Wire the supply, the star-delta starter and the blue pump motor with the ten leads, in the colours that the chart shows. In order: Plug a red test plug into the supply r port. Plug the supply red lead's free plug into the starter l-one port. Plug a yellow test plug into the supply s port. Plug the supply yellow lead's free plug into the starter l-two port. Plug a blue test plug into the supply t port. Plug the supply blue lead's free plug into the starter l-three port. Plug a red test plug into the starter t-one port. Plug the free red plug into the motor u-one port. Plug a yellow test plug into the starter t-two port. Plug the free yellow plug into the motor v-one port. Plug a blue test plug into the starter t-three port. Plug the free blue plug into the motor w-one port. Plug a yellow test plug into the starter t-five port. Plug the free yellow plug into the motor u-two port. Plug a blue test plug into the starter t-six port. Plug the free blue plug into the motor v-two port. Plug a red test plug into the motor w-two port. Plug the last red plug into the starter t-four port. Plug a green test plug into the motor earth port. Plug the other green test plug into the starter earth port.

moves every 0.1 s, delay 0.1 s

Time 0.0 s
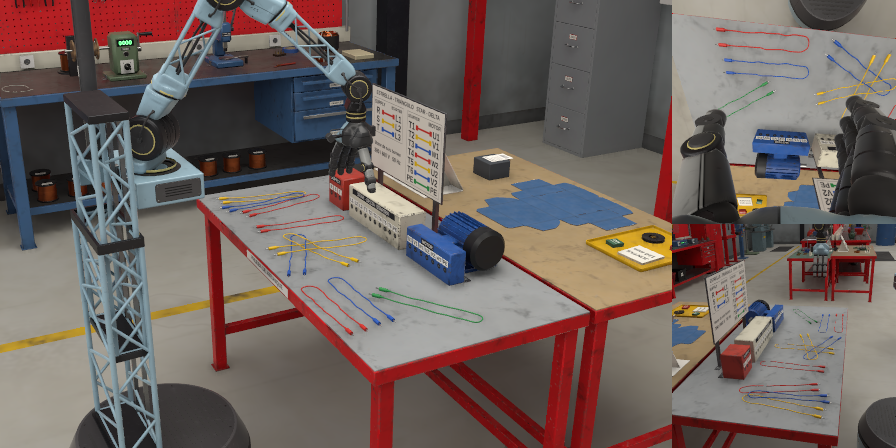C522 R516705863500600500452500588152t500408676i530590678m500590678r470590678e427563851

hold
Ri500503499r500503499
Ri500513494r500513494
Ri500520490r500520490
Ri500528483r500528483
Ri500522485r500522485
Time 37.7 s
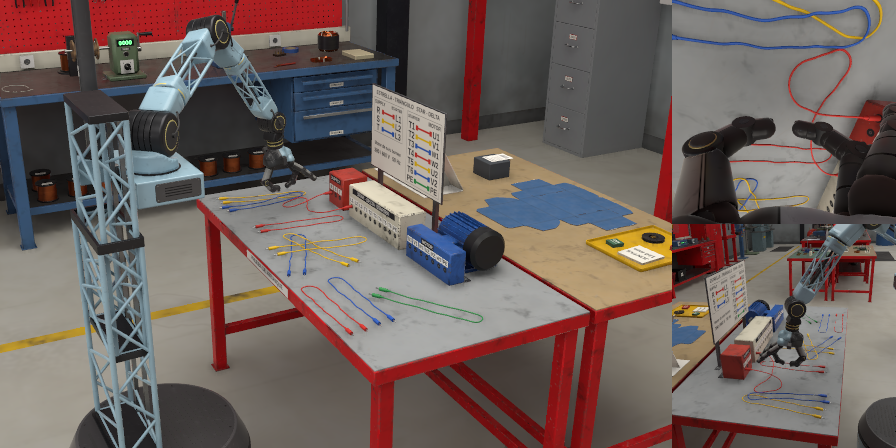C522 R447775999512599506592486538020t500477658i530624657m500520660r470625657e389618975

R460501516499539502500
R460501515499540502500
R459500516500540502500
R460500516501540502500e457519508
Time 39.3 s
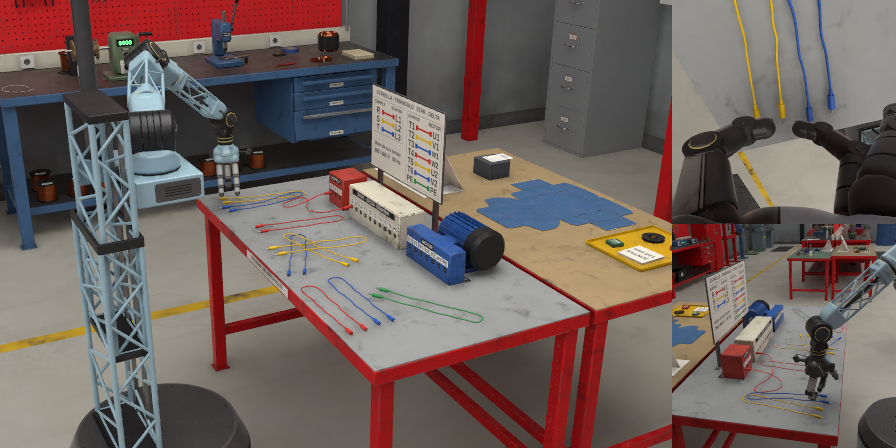C522 R396780999501600497515497401020t500477658i530624657m500520660r470625657e340641983

hold
hold
R501505500500501500500
R503513500500503500500
R505525501500506500500
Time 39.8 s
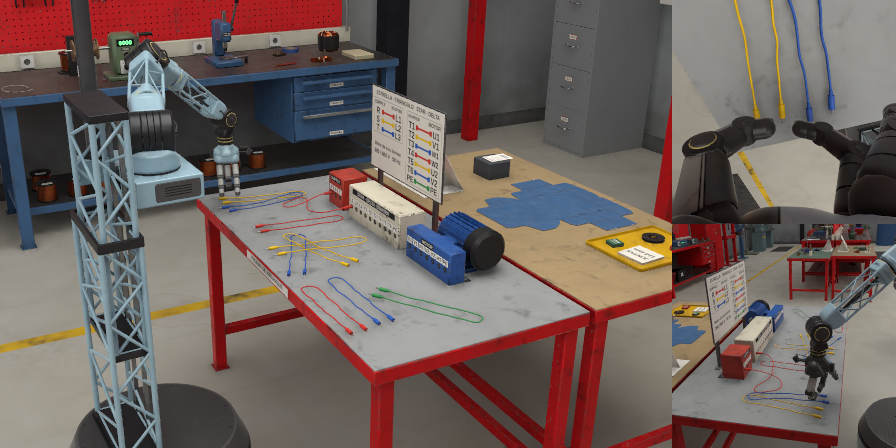C522 R397781999501600497515497401020t500477658i530624657m500520660r470625657e340642983

R506532501500507500500e507527507
R504531501501505500500e504526506
R502525500501503500500
R501516500
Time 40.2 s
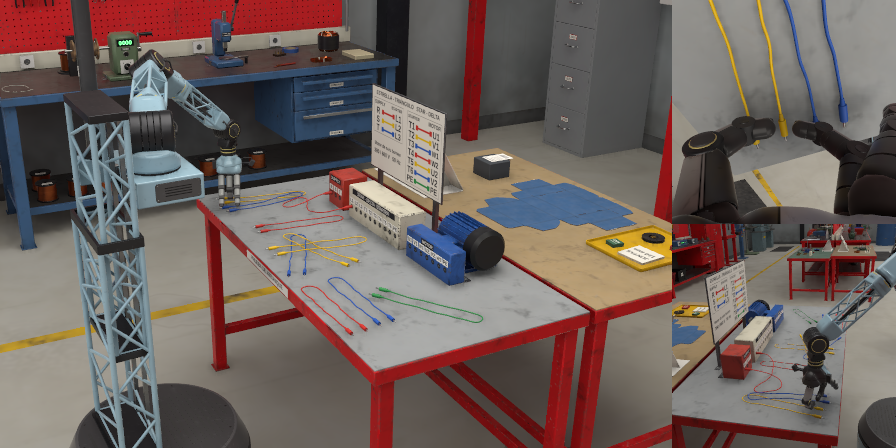C522 R399793999501600497506497400020t500477658i530624657m500520660r470625657e342652986

R501510499
R500505499
hold
hold
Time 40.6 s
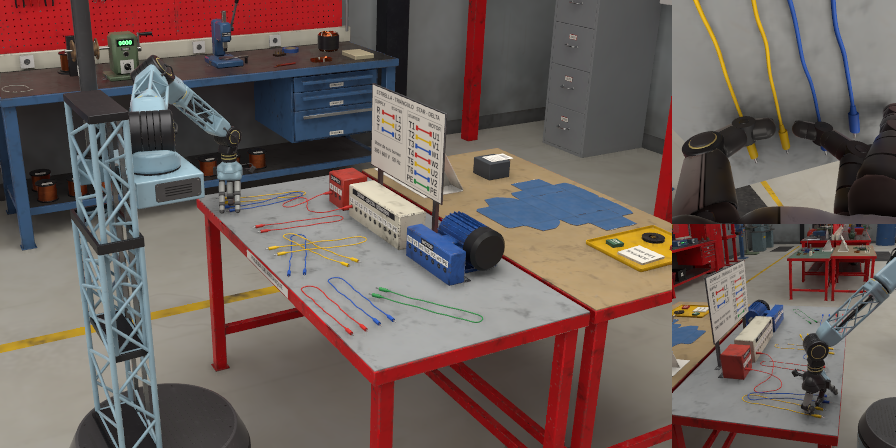C522 R399798999501600497505497400020t500477657i530624657m500520660r470625657e343656986

Rm500500501
Rt500501501m500499501
Rt500504500m500496500
Rm500495500
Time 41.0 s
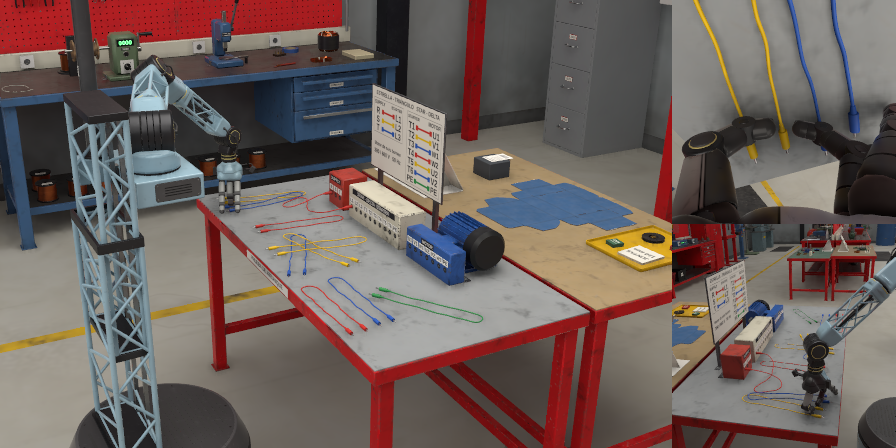C522 R399798999501600497505497400020t500477658i530624657m500520660r470625657e343655986

Rt500504500m500495500
Rt500503500m500495500
Rt500503501m500495500
Rt500503501m500495500
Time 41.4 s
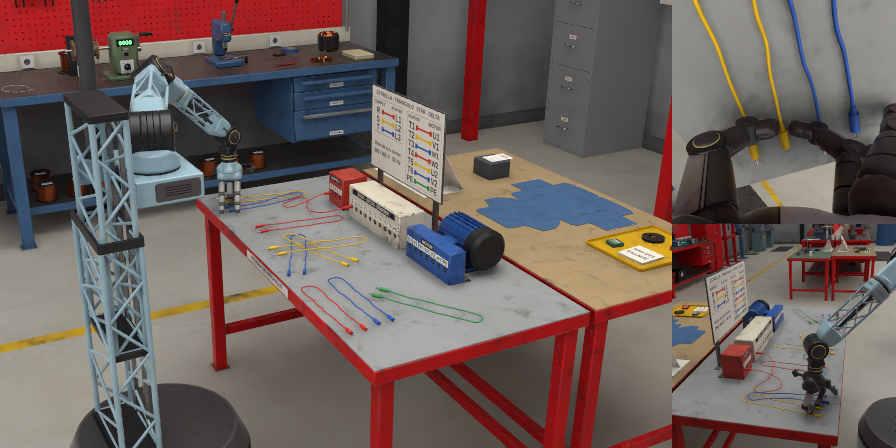C522 R399798999501600497505497400010t500481657i530624657m500515660r470625657e343655986

Rt500504500m500495500
Rt500504500m500495500
Rt500504500m500498500
Rt500502498i500499501m500495497r500498502
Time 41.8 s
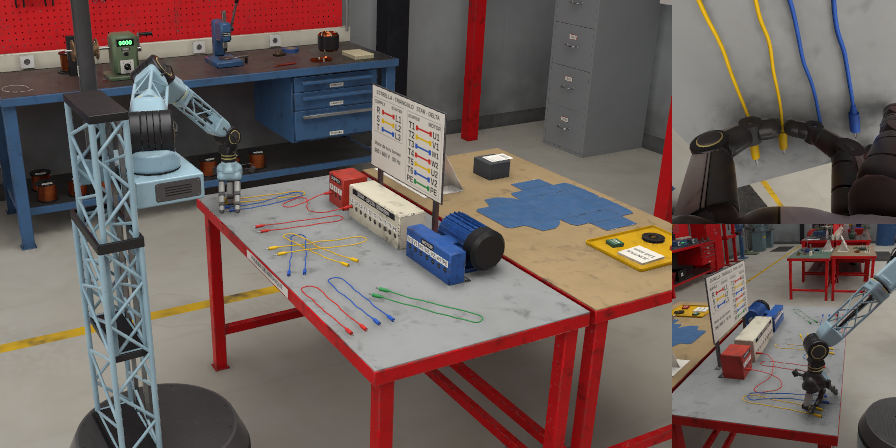C522 R399798999501600498505498400002t500485658i530624657m500510660r470625657e343655986

Rt500503498i500495505m500494496r500495504
R500500499i500493506m500494497r500494505
R500495500i500493506r500494505
R500489500i500497503r500495504
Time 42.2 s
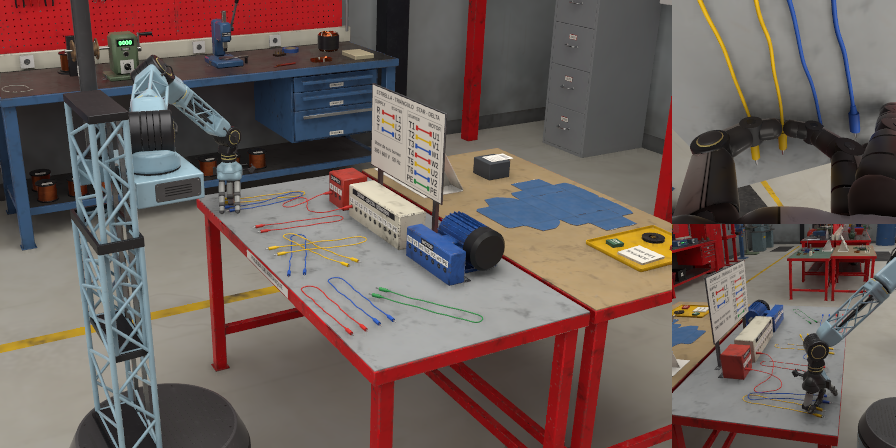C522 R399798999501600497505497400000t500485657i530621660m500509660r470621660e343655986

R500481500i500497502r500495504
R500476499t500503499i500499501m500495497r500495504
R500478500m500494497r500495504
R500484500t500504498i500502498m500493496r500495503
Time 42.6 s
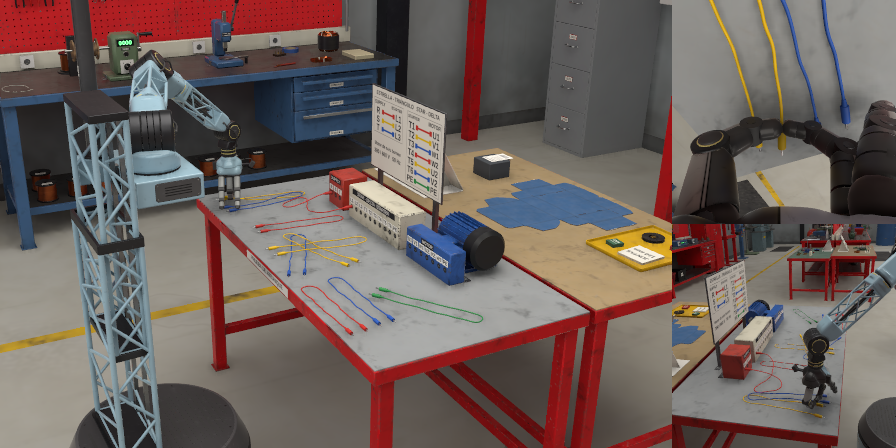C522 R399791999501600498505498400000t500486657i530614666m500508660r470615665e342650985

Rt500505498m500492496r500495503
R500497500i500499501m500491495r500495503
Rt500506497i500494504r500495503
Ri500493505m500489494r500495503
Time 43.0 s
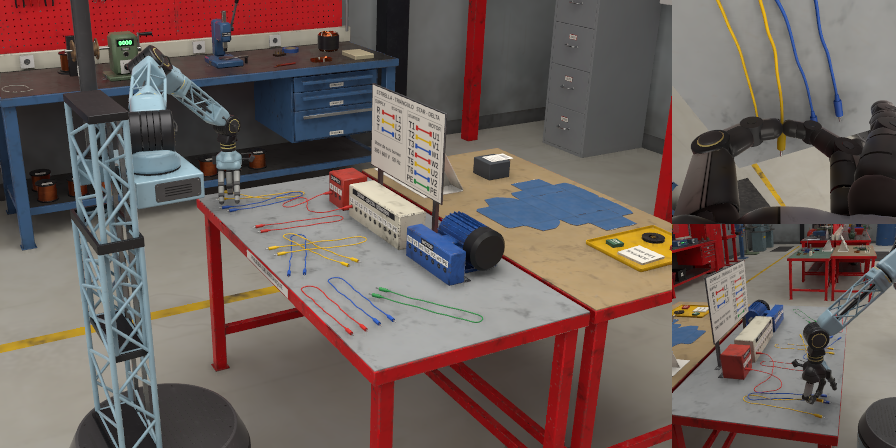C522 R399787999501600497505497400000t500486658i530616665m500508660r470609669e342647985

R501499500500499500500t500507496i500495503m500489493r500495503
R504498499499494500500i500495503m500488493r500495503
R509495497499487500500t500508495i500495503m500487492r500495503
R516491495498478500500i500493504r500495503e510493500
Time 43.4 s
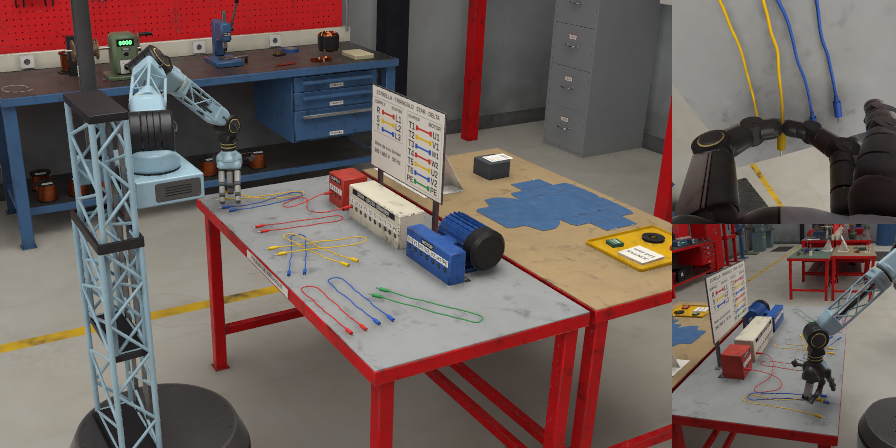C522 R399787999501600497509497400000t500486658i530608669m500507660r470603672e342647985

R523488493497469499500
R527488493497463498500i500494503r500496501
R529489492497461498500i500495502
R530492490497460497500i500495502r500497501
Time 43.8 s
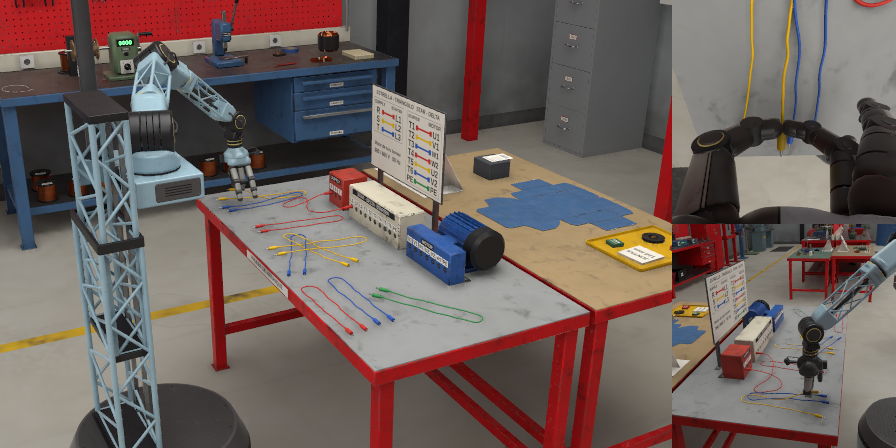C522 R408782999504600495550493413000t500486658i530602673m500507660r470598675e348642985

R530494490497460497500i500495502
R530496490498460496500e519486498
R532498490499460496500e521484496
R531498489499459496500e527483496
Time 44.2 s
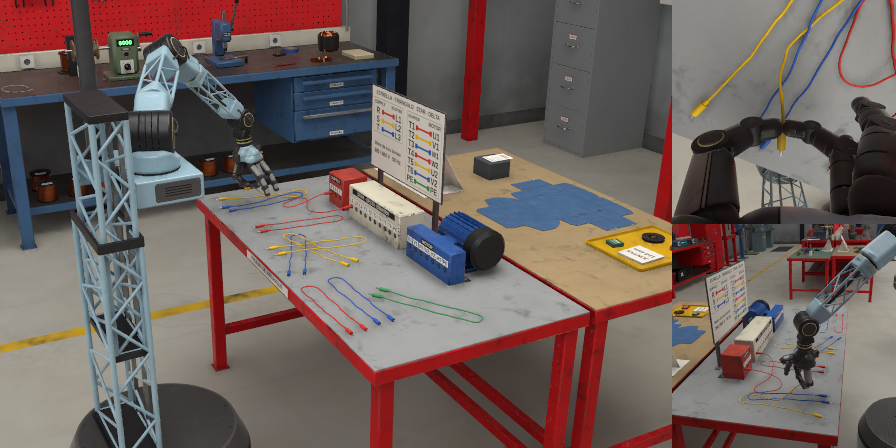C522 R421780999512599496590488457000t500486658i530596676m500507660r470595676e357636984

R532498490500459496500e534479493
R532498490501460497500e541476490
R532498489501461497500e548478488
R530498489501463497500
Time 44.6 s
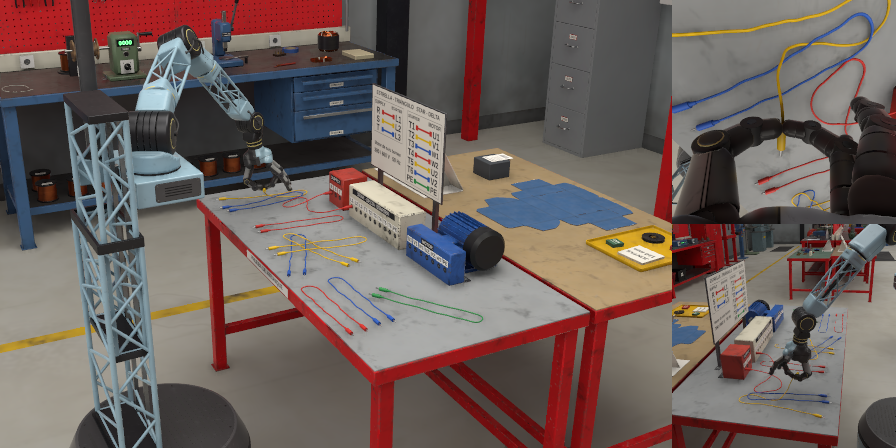C522 R435780999517598505597482516000t500486658i530595676m500507660r470595676e372627981

R527499490502466497500
R525498492502469498500
R524499492502471499500
R524498493502472499500
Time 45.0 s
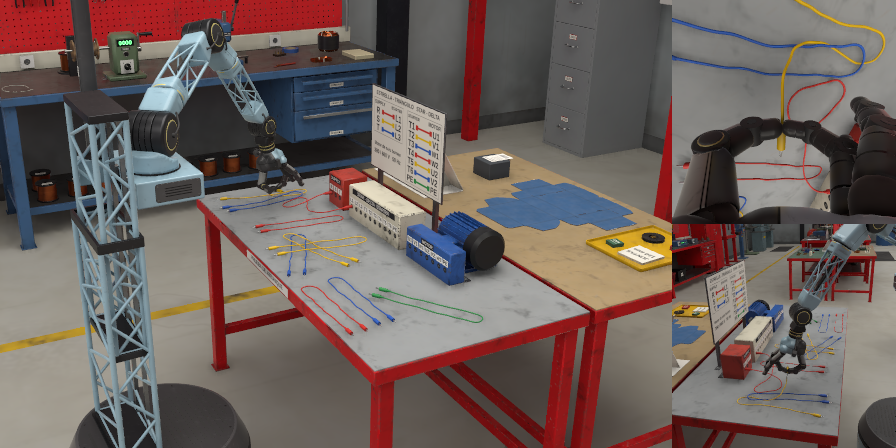C522 R447779999516597516575477562000t500486658i530595676m500507660r470595676e394620974

R523499492502473500500
R523499492503473500500e553498475
R524499492503473500500e550502475
R523500492503473500500e551505473
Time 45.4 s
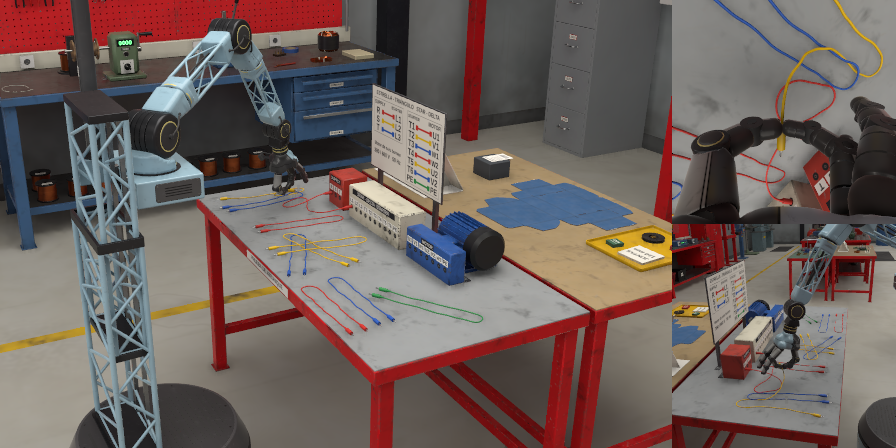C522 R457778999509597524543474586000t500486658i530595676m500507660r470595676e416617965

R525500493502473501500e552509470
R525500493502472501500e552513468
R527502494503471501500e554520466
R529504495503469502500e553527466
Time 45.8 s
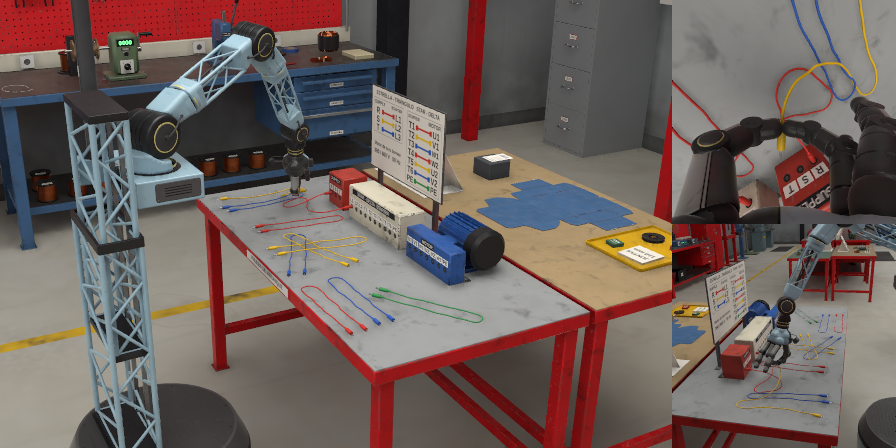C522 R467778999499596529504471596000t500486658i530595676m500507660r470595676e436620953

R533508498503470502500e548536471
R538515506502474502500
R537520512501480502500
R529518512501489502500
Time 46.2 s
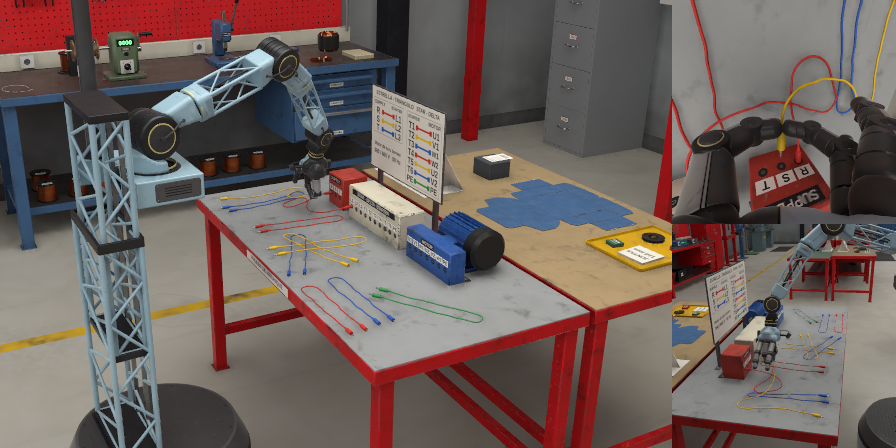C522 R480781999484594529464467587000t500486658i530595676m500507660r470595676e455635942

R518511508
R508504503
hold
hold
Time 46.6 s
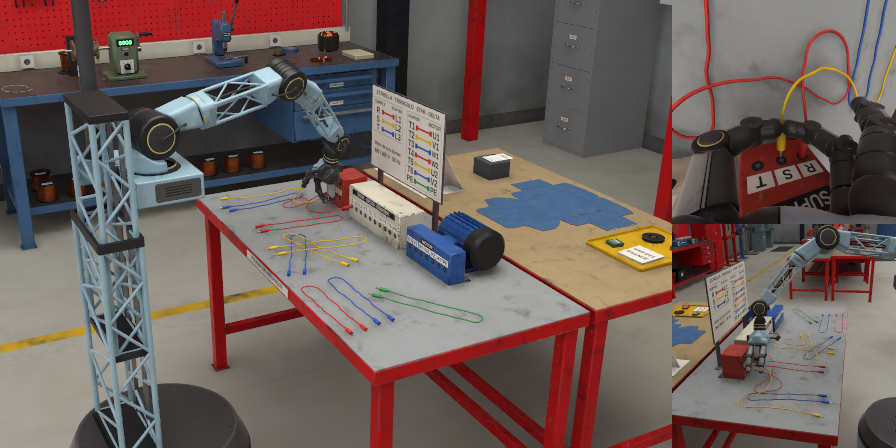C522 R489787999479594528456466583000t500486658i530595676m500507660r470595676e460649942

hold
hold
R501500502
R503501504
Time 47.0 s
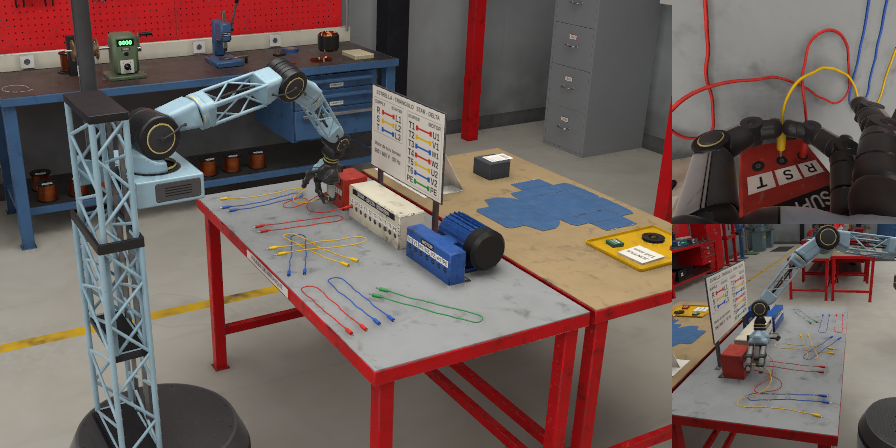C522 R489787999480594528456466583000t500486658i530595676m500507660r470595676e460648942

R504502504
R504502503
R505501503
R505501503
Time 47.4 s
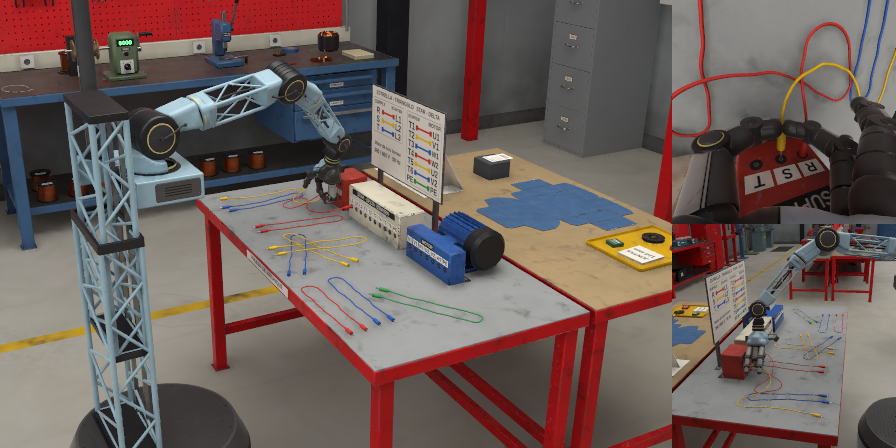C522 R490787999480594528456466583000t500486658i530595676m500507660r470595676e460651943

R504502502
R504501502501499499500
R503499501502498496500
R503496501504497493500
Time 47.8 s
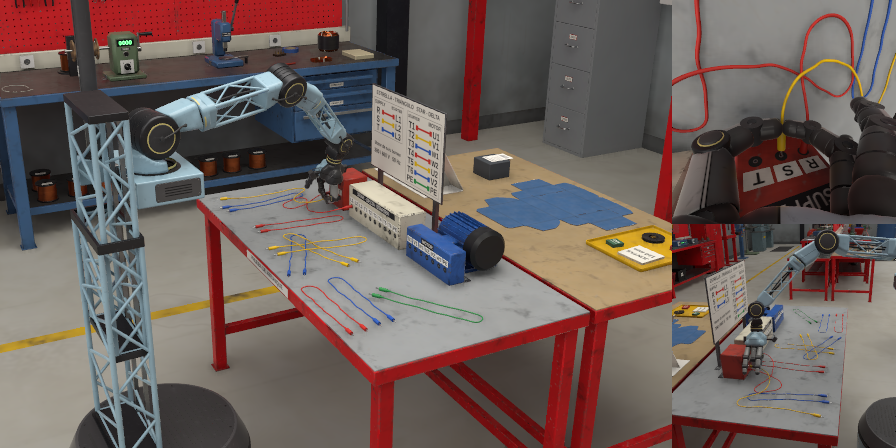C522 R492788999480594528456466583000t500486658i530595676m500507660r470595676e460653944

R503494501505496492500
R503494500505496492500
R504495501
R503496501501499498500
